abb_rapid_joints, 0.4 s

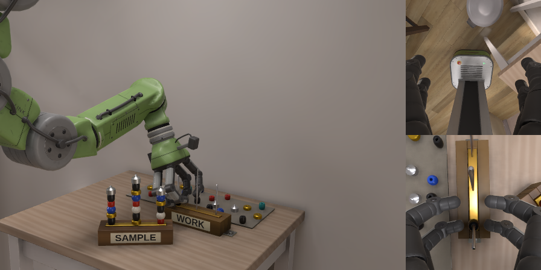R joints 41 -22 60 65 108 128 -51, 293 -522 865, -28 -32 -90, -75 66 0, 29, tips 18 -23 131, 18 22 131, -18 22 131, -18 -21 131. L joints -29 -13 89 36 120 147 -121, 459 -10 987, 0 0 -100, 0 -100 0, 126, tips 18 74 147, 18 -74 147, -18 -74 147, -18 74 147. Torso joints 739. Base. Camera -658 -377 1253, 96 -18 -23, -18 -98 3
T_ROB_R: MoveAbsJ [40.7,-22.3,60.1,65.4,108.3,128.1,-50.7], vmax, fine, tool0;
T_ROB_R: g_MoveTo 28.7;
T_ROB_R: Set_thumb [18.4,-22.9,131.0];
T_ROB_R: Set_index [18.4,21.8,130.8];
T_ROB_R: Set_middle [-18.4,21.9,130.5];
T_ROB_R: Set_ring [-18.4,-21.5,130.6];
T_ROB_L: MoveAbsJ [-28.7,-12.7,88.9,36.3,120.3,147.4,-121.0], vmax, fine, tool0;
T_ROB_L: g_MoveTo 126.1;
T_ROB_L: Set_thumb [18.4,74.0,146.6];
T_ROB_L: Set_index [18.4,-74.1,146.5];
T_ROB_L: Set_middle [-18.4,-74.1,146.5];
T_ROB_L: Set_ring [-18.4,74.1,146.5];
Set_torso [739.2];
Set_base [0.0,0.0,0.0];

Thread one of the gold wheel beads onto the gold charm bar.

T_ROB_R: MoveAbsJ [40.8,-23.4,62.7,65.5,106.7,130.4,-53.0], vmax, fine, tool0;
T_ROB_R: g_MoveTo 29.4;
T_ROB_R: Set_thumb [18.4,-22.5,130.3];
T_ROB_R: Set_index [18.4,23.2,130.7];
T_ROB_R: Set_middle [-18.4,23.0,130.5];
T_ROB_R: Set_ring [-18.4,-22.4,130.6];
Set_base [0.1,0.0,0.0];
